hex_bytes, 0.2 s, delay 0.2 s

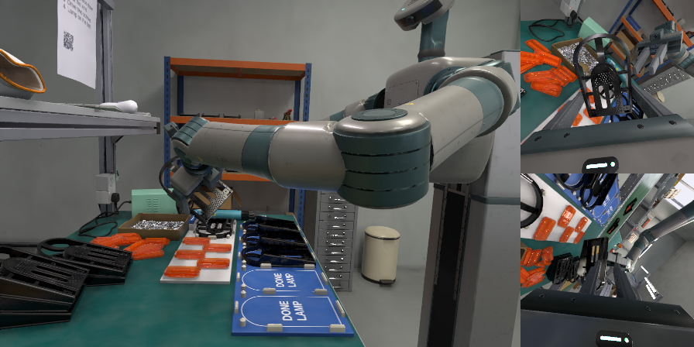R -119 100 917, 5 26 -96, 52 -83 -20, 31. L -143 161 814, -11 53 84, 58 -66 49, 111. Base. Camera 328, 0 13 99, 100 -4 0

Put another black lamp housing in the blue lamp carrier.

7CB80E7BC7837B7755C2774991E8A262A8EC892380800800800
